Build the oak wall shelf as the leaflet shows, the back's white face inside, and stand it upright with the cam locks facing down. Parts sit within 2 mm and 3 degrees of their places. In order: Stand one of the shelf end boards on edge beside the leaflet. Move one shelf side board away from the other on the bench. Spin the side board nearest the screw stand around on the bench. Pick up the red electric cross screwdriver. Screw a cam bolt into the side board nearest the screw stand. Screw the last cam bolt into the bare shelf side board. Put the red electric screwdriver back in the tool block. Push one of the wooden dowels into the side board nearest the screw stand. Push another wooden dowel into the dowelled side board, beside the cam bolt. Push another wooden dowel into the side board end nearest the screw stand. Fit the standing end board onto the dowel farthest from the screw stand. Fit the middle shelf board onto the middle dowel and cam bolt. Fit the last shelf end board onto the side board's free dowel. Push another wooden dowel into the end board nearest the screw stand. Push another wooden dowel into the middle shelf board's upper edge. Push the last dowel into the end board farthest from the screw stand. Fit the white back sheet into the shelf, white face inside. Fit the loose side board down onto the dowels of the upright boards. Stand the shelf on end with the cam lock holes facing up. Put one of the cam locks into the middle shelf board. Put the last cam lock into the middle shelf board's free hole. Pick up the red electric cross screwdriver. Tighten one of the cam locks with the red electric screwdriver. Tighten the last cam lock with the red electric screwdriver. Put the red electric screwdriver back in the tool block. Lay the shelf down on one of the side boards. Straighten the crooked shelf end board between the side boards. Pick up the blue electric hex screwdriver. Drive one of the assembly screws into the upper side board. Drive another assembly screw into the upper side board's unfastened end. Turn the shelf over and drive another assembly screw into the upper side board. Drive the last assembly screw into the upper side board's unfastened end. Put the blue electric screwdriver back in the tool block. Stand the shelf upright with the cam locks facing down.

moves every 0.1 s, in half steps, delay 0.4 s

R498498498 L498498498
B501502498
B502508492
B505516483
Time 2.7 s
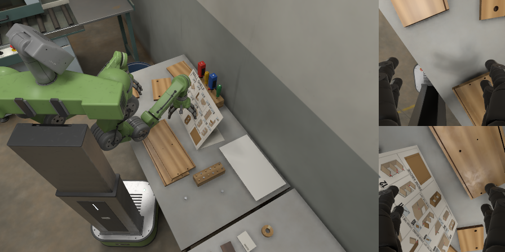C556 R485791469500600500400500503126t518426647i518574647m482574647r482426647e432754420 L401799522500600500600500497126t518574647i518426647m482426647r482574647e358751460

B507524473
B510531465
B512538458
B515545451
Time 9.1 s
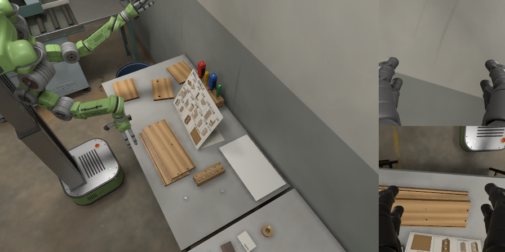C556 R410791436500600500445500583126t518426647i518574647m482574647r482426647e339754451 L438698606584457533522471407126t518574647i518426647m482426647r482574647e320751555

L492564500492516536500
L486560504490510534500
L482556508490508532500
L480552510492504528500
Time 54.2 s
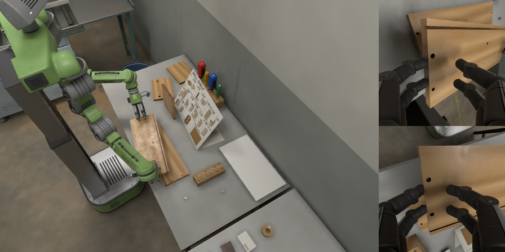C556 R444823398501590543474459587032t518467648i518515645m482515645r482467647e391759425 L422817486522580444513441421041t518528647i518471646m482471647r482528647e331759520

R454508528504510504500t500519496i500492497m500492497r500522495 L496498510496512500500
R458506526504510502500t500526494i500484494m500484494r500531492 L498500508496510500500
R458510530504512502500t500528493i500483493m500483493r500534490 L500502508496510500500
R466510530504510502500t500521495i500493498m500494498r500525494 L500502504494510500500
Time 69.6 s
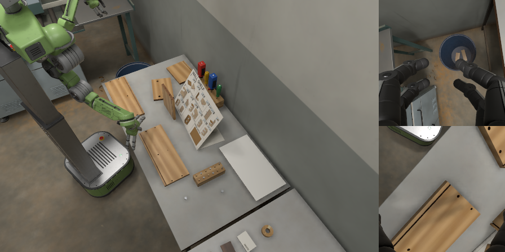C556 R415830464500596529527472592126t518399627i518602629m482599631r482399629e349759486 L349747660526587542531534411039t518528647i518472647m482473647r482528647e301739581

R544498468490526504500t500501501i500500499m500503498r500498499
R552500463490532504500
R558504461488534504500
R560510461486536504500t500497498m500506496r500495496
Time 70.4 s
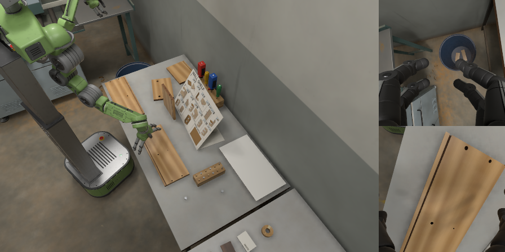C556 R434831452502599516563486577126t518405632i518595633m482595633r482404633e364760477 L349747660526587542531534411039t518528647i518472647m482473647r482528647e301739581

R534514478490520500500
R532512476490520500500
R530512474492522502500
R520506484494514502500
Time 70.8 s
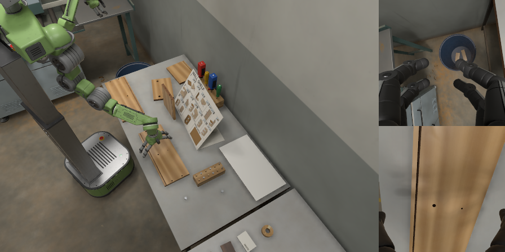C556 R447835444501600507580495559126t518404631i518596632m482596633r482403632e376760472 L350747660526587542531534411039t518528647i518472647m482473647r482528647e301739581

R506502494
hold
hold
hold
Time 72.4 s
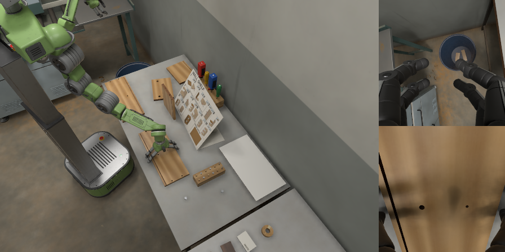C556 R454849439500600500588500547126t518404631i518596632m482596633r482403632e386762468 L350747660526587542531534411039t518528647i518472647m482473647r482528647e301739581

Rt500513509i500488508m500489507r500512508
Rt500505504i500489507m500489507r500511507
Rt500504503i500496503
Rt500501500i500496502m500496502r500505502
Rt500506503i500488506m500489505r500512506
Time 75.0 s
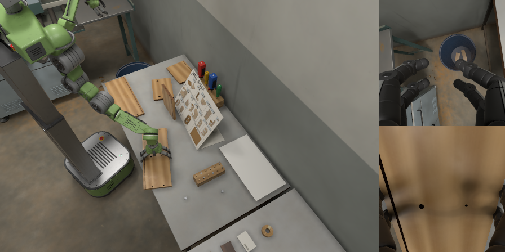C556 R444849433500600500600500508126t518415639i518586639m482586639r482414639e379762468 L350747660526587542531534411039t518528647i518472647m482473647r482528647e301739581

R498494500500538500500
R496494500500536500500
R496494500500536498500
R496494500500538498500
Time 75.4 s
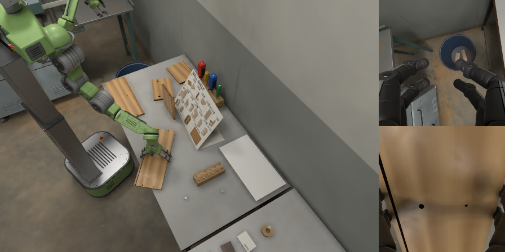C556 R444849433500600500598500479126t518415639i518586639m482586639r482414639e380761468 L350747660526587542531534411039t518528647i518472647m482473647r482528647e300739581

R498494500500538500500
R500494500500538500500
R498494500500538500500
R498494500500538500500
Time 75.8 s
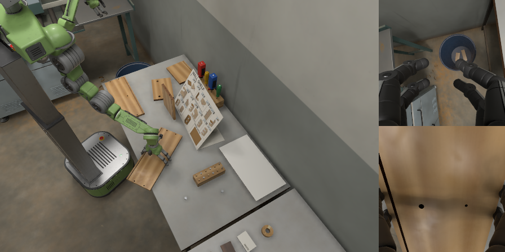C556 R444849433500600500588500452126t518415639i518586639m482586639r482414639e380760468 L350747660526587542531534411039t518528647i518472647m482473647r482528647e301739581

R498494500500536500500
R498494500500536500500
R498494500500538500500
R498494500500538498500
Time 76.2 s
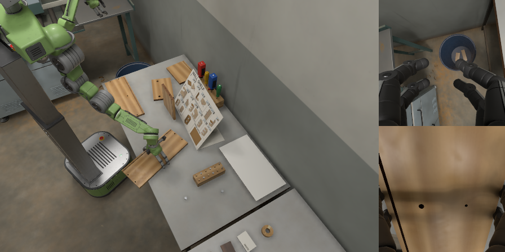C556 R444849433500600500570500429126t518415639i518586639m482586639r482414639e380760468 L350747660526587542531534411039t518528647i518472647m482473647r482528647e301739581

R496494500500538498500
R496494500500538500500
R498494500500538500500
R500492498498536500500t500512505m500481508r500523509
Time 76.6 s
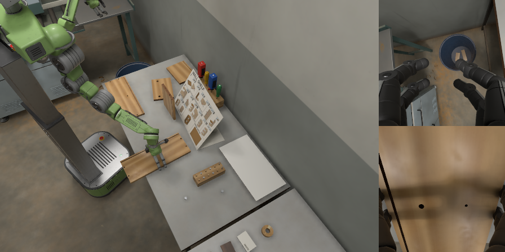C556 R444849433499600500548500412126t518415639i518586639m482586639r482414639e381759468 L350747660526587542531534411039t518528647i518472647m482473647r482528647e301739581

R498494500500536500500
R498494500500538500500
R496494500500538500500
R496494500500538500500
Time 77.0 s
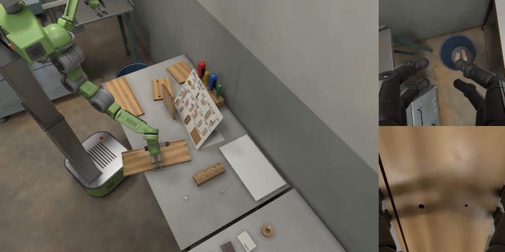C556 R444849433500600500520500402126t518415639i518586639m482586639r482414639e381758468 L350747660526587542531534411039t518528647i518472647m482473647r482528647e300739581

R496494500500538500500
R498494500498536498500
R498494500498536498500e498502502
R498494500500538500500
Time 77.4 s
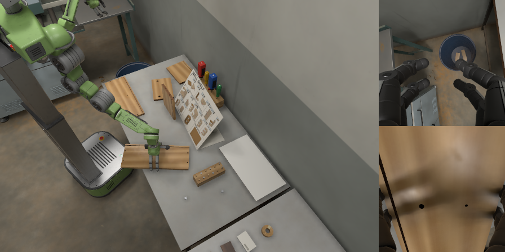C556 R444848433499600500492500400126t518415639i518586639m482586639r482414639e382757467 L350747660526587542531534411039t518528647i518472647m482473647r482528647e301739581

R498494500500538500500
R498494500500538500500
R496496500500538500500
R498494498500538498500
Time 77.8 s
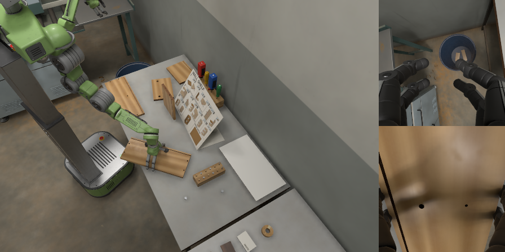C556 R444849433500600499464499407126t518415639i518586639m482586639r482414639e381757468 L350747660526587542531534411039t518528647i518472647m482473647r482528647e301739581

R498494500500538500500
R498494500500538500500
R498494498500536500500
R496494492500534500500
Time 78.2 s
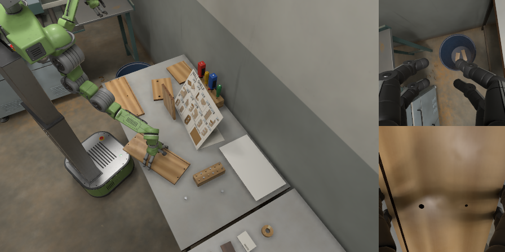C556 R444849433499600500439499421126t518415639i518586639m482586639r482414639e382756467 L350747660526587542531534411039t518528647i518472647m482473647r482528647e301739581

R494494484500528500500
R490494472498516500500
R490494466498506500500
R492492476
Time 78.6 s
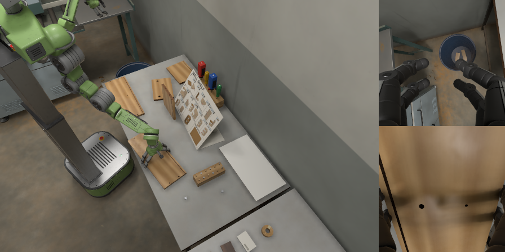C556 R444849433499600500419499441126t518415639i518586639m482586639r482414639e383755467 L350747660526587542531534411039t518528647i518472647m482473647r482528647e301739581

hold
hold
R498494500
R498496500500500498500t500509504i500485507m500486506r500517508
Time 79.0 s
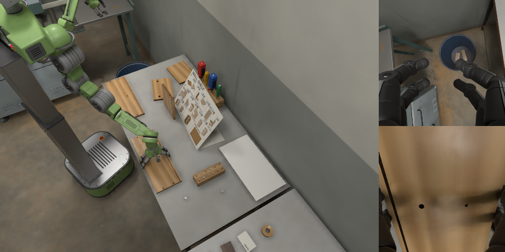C556 R443849427499600500412499453126t518415639i518586639m482586639r482414639e383755465 L350747660526587542531534411039t518528647i518472647m482473647r482528647e301739581

Rt500503501i500495502m500495502r500506503
Rt500499500i500501500m500501500r500499500
Rt500499499i500501499m500501499r500499499
Rt500498498i500502498m500502498r500498498
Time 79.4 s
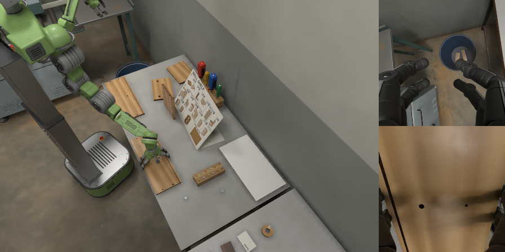C556 R443848426499600500412499453126t518415639i518586639m482586639r482414639e383754464 L350747660526587542531534411039t518528647i518472647m482473647r482528647e301739581

Rt500497498i500502498m500502498r500498498
Rt500494495i500506496m500506496r500494496
Rt500493495i500508496m500507496r500493496
Ri500506496m500506496r500494496
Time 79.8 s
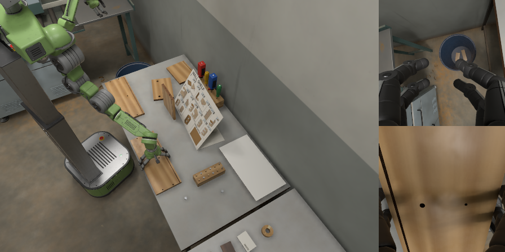C556 R443848426500600500412500453126t518413638i518588638m482588638r482412638e383754464 L349747660526587542531534411039t518528647i518472647m482473647r482528647e301739581

Rt500497498i500503498
Rm500502499r500498499
Rt500499499
hold
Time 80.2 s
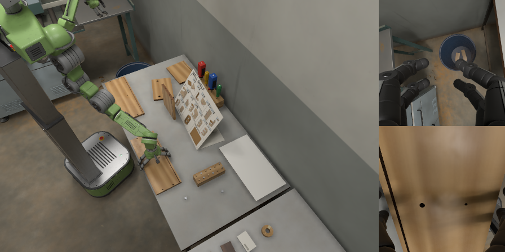C556 R443848426500600500412500453126t518407633i518595634m482594634r482406634e383754464 L350747660526587542531534411039t518528647i518472647m482473647r482528647e301739581

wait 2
R498468500
R498438502500498500500
R500432506500494500500
R502442514502488500500
R506442522502482500500
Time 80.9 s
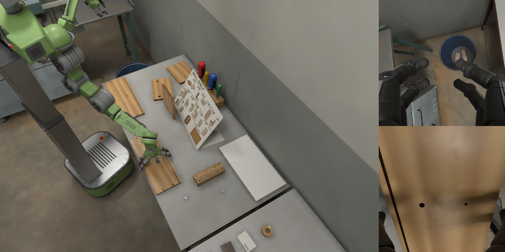C556 R442848426499600500412500453126t518404631i518596633m482596632r482404632e383755464 L350747660526587542531534411039t518528647i518472647m482473647r482528647e301739581

R510434532502476500500
R514426540504472498500e490488518 Le500498500
R516422544504472498500
R512436538502476500500
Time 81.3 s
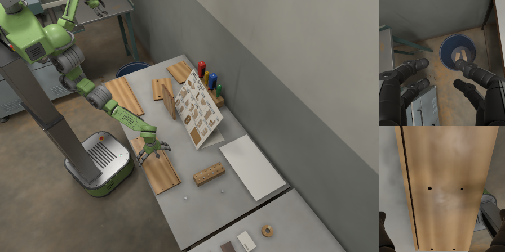C556 R443834428500600500415500448126t518404631i518596633m482596632r482404632e380750466 L349747660526587542531534411039t518528647i518472647m482473647r482528647e301739581

R510452530502482500500
R512452534504480500500
R516442544502474498500
R519436554502470498500
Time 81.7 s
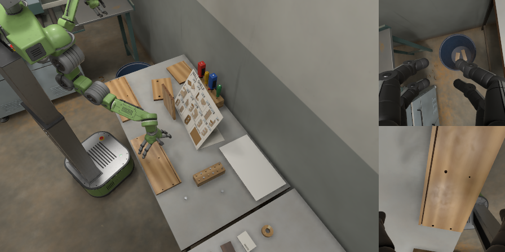C556 R447818437502600501427502432126t518404631i518596632m482596632r482404632e378746470 L350747660526587542531534411039t518528647i518472647m482473647r482528647e301739581

R519436558502470498500
R514448548502476500500
R510462538502480500500
R512464540502478500500
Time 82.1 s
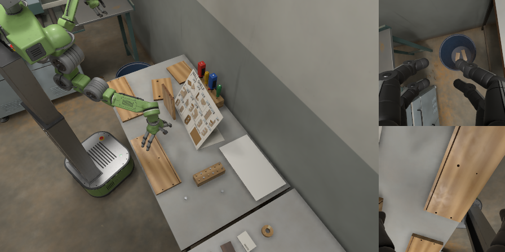C556 R450807446502600502440503420126t518404631i518596633m482596632r482404632e377742473 L350747660526587542531534411039t518528647i518472647m482473647r482528647e301738581

R517460550502472498500
R521454564500466498500
R523454572500466500500
R523458568500468500500
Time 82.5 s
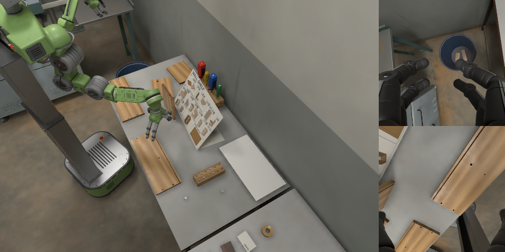C556 R453797456502600503455504411126t518404631i518596632m482596632r482404632e378742475 L349747660526587542531534411039t518528647i518472647m482473647r482528647e301738581

R519464562502472498500
R515474552502478498500
R512478544500480500500
R515474554500476500500
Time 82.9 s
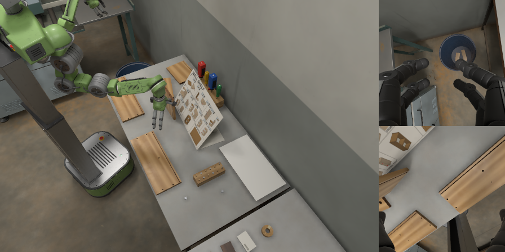C556 R458788470502600503478504402126t518404631i518596633m482596632r482404632e381741478 L349747660526587542531534411039t518528647i518472647m482473647r482528647e300738581

R521468566500470498500
R521470570500468498500
R519472564500470498500
R515478552500476498500
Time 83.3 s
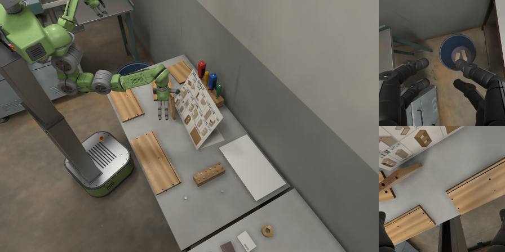C556 R462782481502600503496503400126t518404631i518596632m482596632r482404632e385738481 L349747660526587542531534411039t518528647i518472647m482473647r482528647e300738581

R512482542500480498500
R512482544500480500500
R515480550500480500500
R508488534502486498500
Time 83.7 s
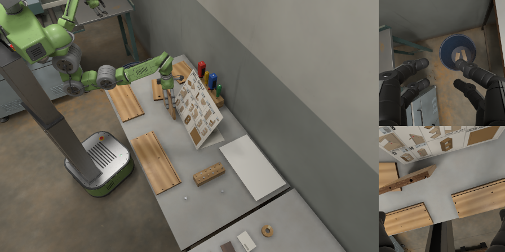C556 R467776495502600503518503402126t518404631i518596632m482596632r482404632e390734486 L350747660526587542531534411039t518528647i518472647m482473647r482528647e300738581

R502494512
hold
hold
hold
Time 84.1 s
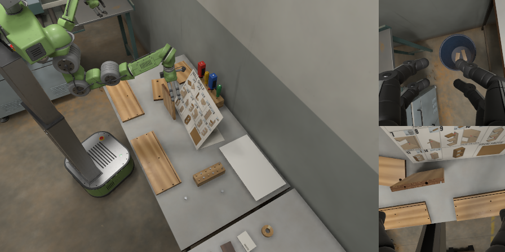C556 R470773505502600503532502405126t518404631i518596633m482596632r482404632e395731490 L349747660526587542531534411039t518528647i518472647m482473647r482528647e300738581

hold
hold
R496500500
hold
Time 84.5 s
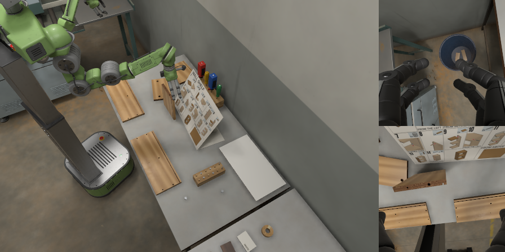C556 R470773506503600504533503406126t518404631i518596633m482596632r482404632e395731490 L349747660526587542531534411039t518528647i518472647m482473647r482528647e300738581

R496498498
hold
hold
Rt500501501i500499501m500499501r500501501
Rt500506506i500494505m500494505r500506505
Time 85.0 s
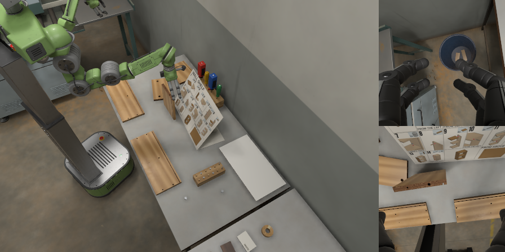C556 R470773506503600504533503406126t518404631i518596633m482596632r482404632e395731490 L350747660526587542531534411039t518528647i518472647m482473647r482528647e300738581

Rt500513511i500486510m500486510r500514510
Rt500518513i500481512m500481512r500519512
Rt500516510i500484510m500483510r500517510
Rt500509505
Ri500495502r500505502
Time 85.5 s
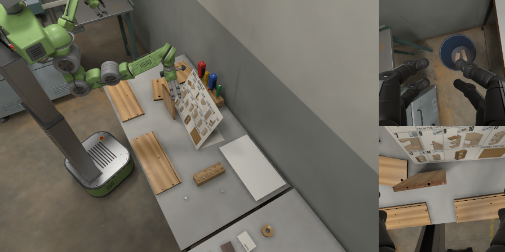C556 R470773506503600504533503406126t518408635i518593635m482593635r482407635e395731490 L349747660526587542531534411039t518528647i518472647m482473647r482528647e300738581

hold
hold
B500498502
B501491507
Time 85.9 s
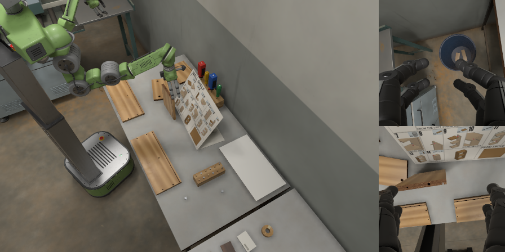C556 R470773506503600504533503406126t518426647i518576646m482575646r482425646e395731490 L349747660526587542531534411039t518528647i518472647m482473647r482528647e300738581

B502481514
B504470521
R508504494500500502500 B505461527
R508504492 B506454532
B506448536
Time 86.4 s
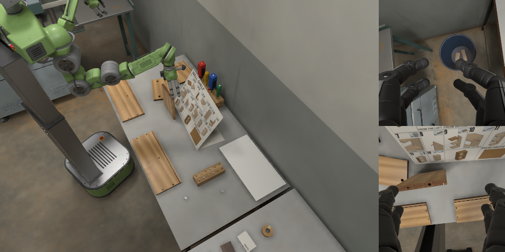C556 R470772507503600504534503406126t518426647i518574646m482574647r482426646e396731490 L349747660526587542532533411039t518528647i518472647m482473647r482528647e301738580

B507444540
B508442542
B509443542
B508444540
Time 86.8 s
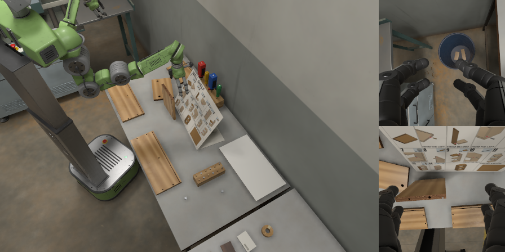C556 R483773511502600504541503409126t518426647i518574646m482574647r482426646e410731488 L350747654522587544539534414039t518528647i518472647m482473647r482528647e308738571

B507447538
B506452535
B506459530
B504467524
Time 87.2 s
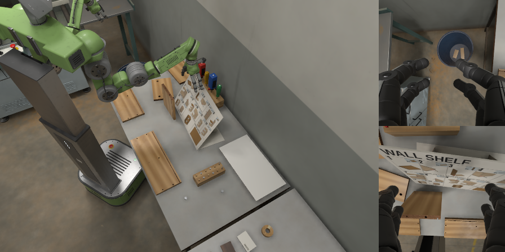C556 R501773519501600504552503415126t518426647i518574646m482574647r482426646e432731488 L352747645517587547549534420039t518528647i518472647m482473647r482528647e320738558

B503476517
B501486510
hold
hold
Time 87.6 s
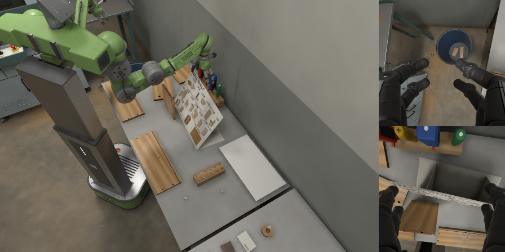C556 R517773528501600504561503421126t518426647i518574646m482574647r482426646e450731490 L355747637511587548557534425039t518528647i518472647m482473647r482528647e332739547

hold
hold
hold
R504502498
